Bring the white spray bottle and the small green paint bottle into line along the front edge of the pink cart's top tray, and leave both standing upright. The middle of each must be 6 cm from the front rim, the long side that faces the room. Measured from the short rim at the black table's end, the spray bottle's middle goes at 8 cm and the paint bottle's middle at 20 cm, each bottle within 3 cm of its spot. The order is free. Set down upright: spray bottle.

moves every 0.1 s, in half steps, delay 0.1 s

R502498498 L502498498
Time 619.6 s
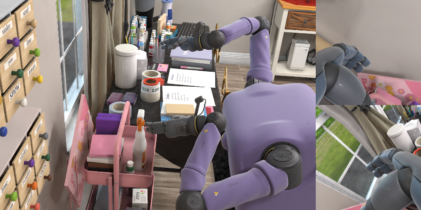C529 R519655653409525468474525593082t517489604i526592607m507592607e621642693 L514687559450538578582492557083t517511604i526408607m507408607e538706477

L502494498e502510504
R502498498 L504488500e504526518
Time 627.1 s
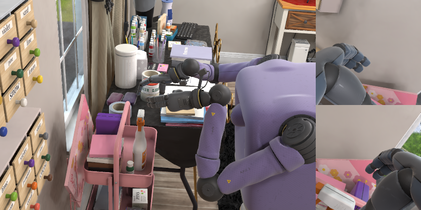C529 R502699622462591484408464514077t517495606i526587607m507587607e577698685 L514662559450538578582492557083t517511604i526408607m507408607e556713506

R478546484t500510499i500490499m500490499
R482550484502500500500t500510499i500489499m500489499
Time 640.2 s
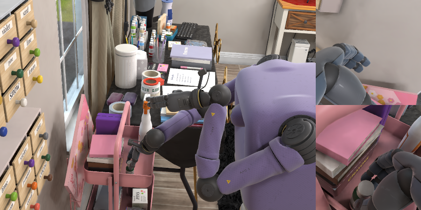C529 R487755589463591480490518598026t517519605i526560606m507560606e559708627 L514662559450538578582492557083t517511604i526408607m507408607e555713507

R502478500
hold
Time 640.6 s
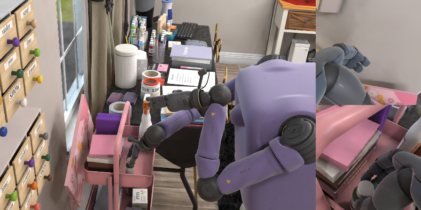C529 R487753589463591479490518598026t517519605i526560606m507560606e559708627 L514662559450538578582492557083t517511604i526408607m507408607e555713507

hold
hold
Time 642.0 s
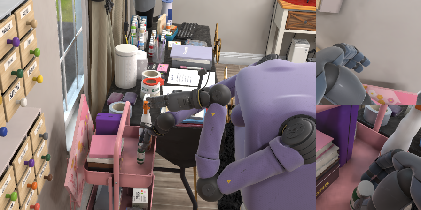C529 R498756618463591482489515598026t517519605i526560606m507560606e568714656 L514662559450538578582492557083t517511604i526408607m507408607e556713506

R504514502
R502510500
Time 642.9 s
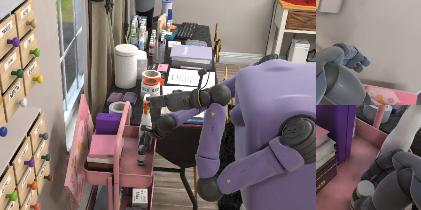C529 R498758618463591482489515598029t517517605i526562607m507562607e568715656 L514662559450538578582492557083t517511604i526408607m507408607e556713506

Rt500490500i500511500m500511500
Rt500488500i500514500m500513500
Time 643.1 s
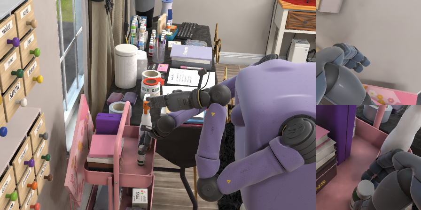C529 R498758618463591482489515598036t517514605i526566607m507566607e568715656 L514662559450538578582492557083t517511604i526408607m507408607e556713506

Rt500492500i500510500
Ri500504500m500504500
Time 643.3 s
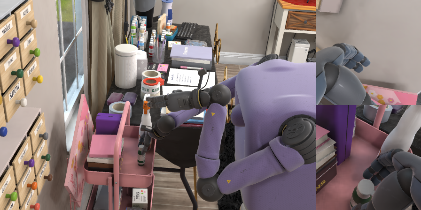C529 R498758618463591482489515598052t517507605i526574607m507574607e568715656 L514662559450538578582492557083t517511604i526408607m507408607e556713506

hold
hold
R506488500t500498500i500502500m500502500
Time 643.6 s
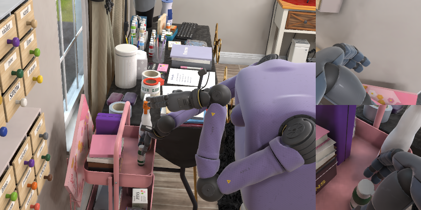C529 R498758618463591482489515598054t517506605i526575607m507575607e568715656 L514662559450538578582492557083t517511604i526408607m507408607e556713506

R512472502
R524454502t500498500
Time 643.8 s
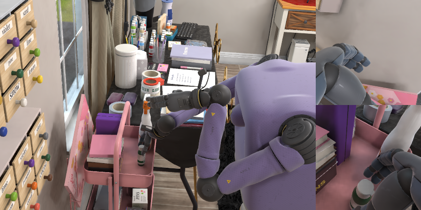C529 R499756618463591482489515598055t517505605i526576607m507576607e569714657 L514662559450538578582492557083t517511604i526408607m507408607e556713506

R536440502e498486522
R548434501t500493500i500506500m500506500e498486526
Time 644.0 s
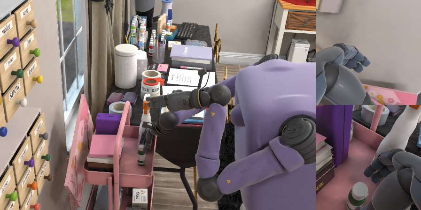C529 R501751618463591482489515598057t517504605i526577607m507577607e569713660 L514662559450538578582492557083t517511604i526408607m507408607e556713506

R556434499e492470532
R566436495500500500500i500505500m500505500e471422546
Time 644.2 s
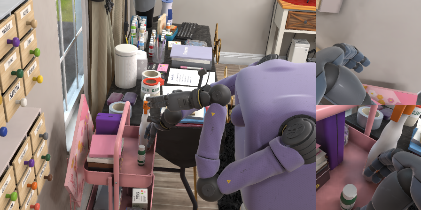C529 R507744618463591482489515598064t517500606i526580607m507580607e568711663 L514662559450538578582492557083t517511604i526408607m507408607e555713507

R578438495e457382553
R588446499e461378542
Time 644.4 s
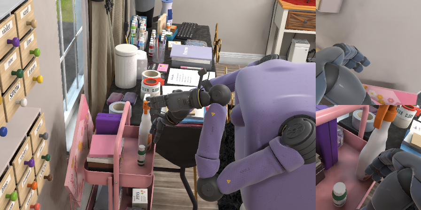C529 R514737617463591482489514598069t517497605i526582607m507582607e564698669 L514662559450538578582492557083t517511604i526408607m507408607e556713506

R570462501e476414524
R536482502e490460510
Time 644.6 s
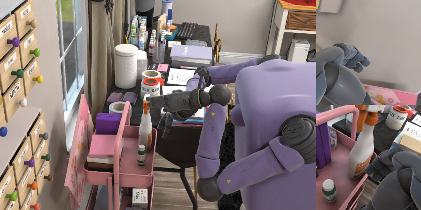C529 R523732617463591482489514598070t517497605i526583607m507583607e561688672 L514662559450538578582492557083t517511604i526408607m507408607e555713506

hold
R502498500
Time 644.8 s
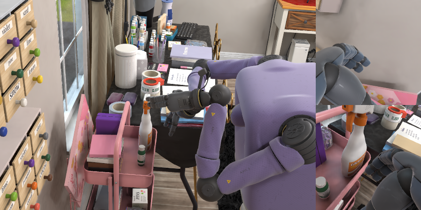C529 R526731618463591482489514598070t517497605i526583607m507583607e561687672 L514662559450538578582492557083t517511604i526408607m507408607e555713507

hold
hold
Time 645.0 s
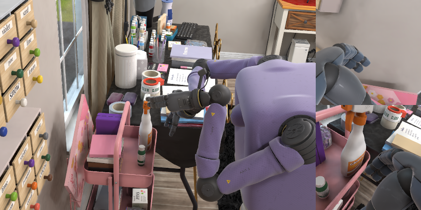C529 R526731618463591482489515598070t517497605i526583607m507583607e561687672 L514662559450538578582492557083t517511604i526408607m507408607e555713507

hold
hold
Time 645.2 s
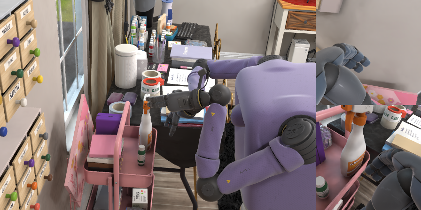C529 R526731618463591482489515598070t517497605i526583607m507583607e561687672 L514662559450538578582492557083t517511604i526408607m507408607e555713507

hold
hold
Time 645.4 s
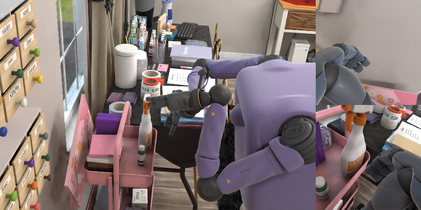C529 R526731618463591482489515598070t517497605i526583607m507583607e561687672 L514662559450538578582492557083t517511604i526408607m507408607e555713507

hold
hold
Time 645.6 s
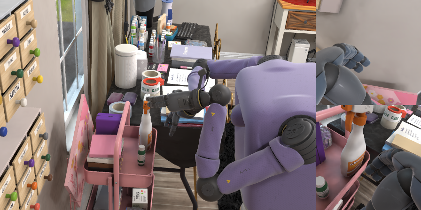C529 R526731618463591482489515598070t517497605i526583607m507583607e561687672 L514662559450538578582492557083t517511604i526408607m507408607e555713507

done
